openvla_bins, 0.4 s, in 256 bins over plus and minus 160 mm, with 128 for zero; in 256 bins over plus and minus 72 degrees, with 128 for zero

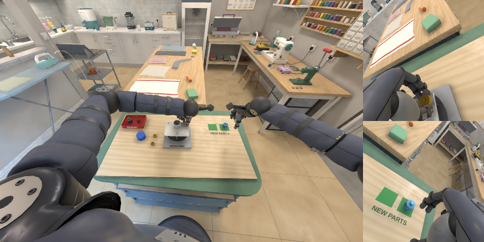R 294 4 671, 0 70 72, 12 -71 69, 59, tips 14 9 124, 24 84 126, 6 83 125, -10 40 66, -21 39 59. L 29 10 710, 0 70 72, 20 70 -68, 15, tips 16 -32 123, 23 -63 125, 5 -62 124, -10 -40 62, -22 -39 56. Base. Head 22 46. Camera 647, 0 -70 -72

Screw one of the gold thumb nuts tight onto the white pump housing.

128 128 128 128 128 128 156 128 128 128 128 128 128 128 128 128 128 128 128 128 128 128 127 128 128 128 182 184 1 128 128 128 128 128 128 128 128 129 128 128 126 128 127 126 128 128 128 128 128
